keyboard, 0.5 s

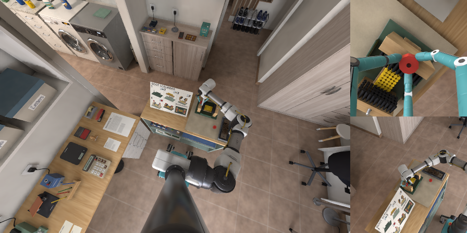R 265 1055 560, 0 100 0, 23 0 97, 29, tips 0 -20 198, 19 9 198, -20 11 199. Base. Camera 1185, 0 93 36, 100 0 0

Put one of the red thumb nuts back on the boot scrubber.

> e59 x15
